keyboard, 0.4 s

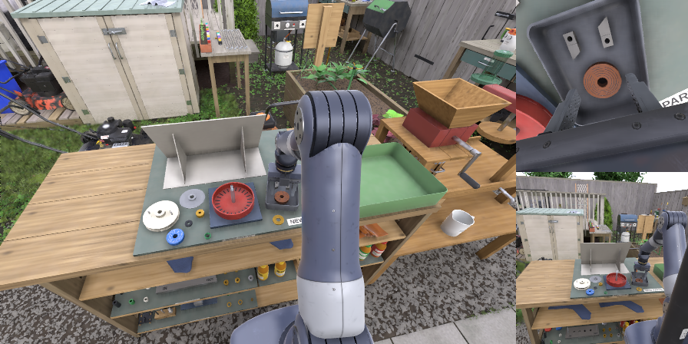R 90 634 547, -1 100 0, 100 1 -9, 65. Base. Camera 690, 0 70 72, 100 0 0

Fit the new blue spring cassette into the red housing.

> a47 r52 s21 q2 z5
